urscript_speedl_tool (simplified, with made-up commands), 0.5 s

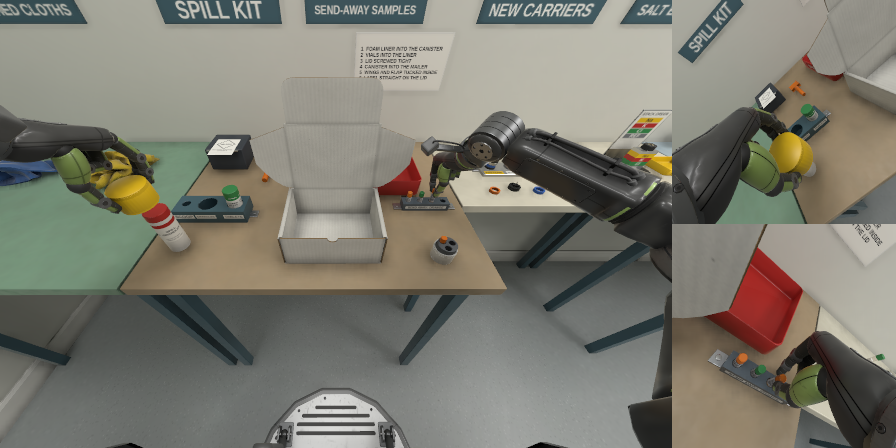R 263 378 491, 1 100 0, 1 0 100, 1, tips 15 35 124, 17 57 126, 7 44 64, -10 41 57, -21 41 52. L -335 230 297, 2 99 10, -16 10 -98, 50, tips 15 -14 124, 24 -80 125, 6 -78 125, -10 -43 56, -22 -42 51. Base. Head 0 46. Camera 1259, 0 72 69, 100 0 0

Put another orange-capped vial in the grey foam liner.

right: speedl(in_tool([0.001, -0.072, -0.076, 0.00, 0.00, 0.00]), a=5)
right: rq_move(255)
right: set_thumb([0.002, 0.000, 0.000])
right: set_index([0.000, 0.000, 0.000])
right: set_middle([0.000, 0.001, -0.002])
right: set_ring([0.000, 0.002, -0.002])
right: set_little([-0.001, 0.002, -0.001])
left: speedl(in_tool([0.000, 0.000, 0.000, 0.00, 0.00, 0.00]), a=5)
left: rq_move(162)
left: set_thumb([0.000, 0.000, 0.000])
left: set_index([0.000, 0.000, 0.000])
left: set_middle([0.000, 0.000, 0.000])
left: set_ring([0.000, 0.000, 0.000])
left: set_little([0.000, 0.000, 0.000])
set_base([0.000, 0.000, 0.000])
set_head([0.00, 0.00])
